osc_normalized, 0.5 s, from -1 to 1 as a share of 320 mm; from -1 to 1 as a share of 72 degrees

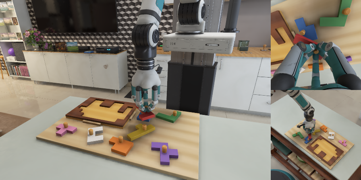R 522 -26 81, 0 0 -100, 86 50 0, 9, tips 0 -12 146, 12 -4 146, 7 10 146, -8 10 146, -11 -4 146. Camera 1006 219 376, -79 -47 -38, -50 87 -3

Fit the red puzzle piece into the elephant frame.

[0.015, -0.253, -0.044, 0.001, 0.001, -0.546, 1.00, 0.000, 0.000, 0.000, 0.000, 0.000, 0.000, 0.000, 0.000, 0.000, 0.000, 0.000, 0.000, 0.000, 0.000, 0.000]
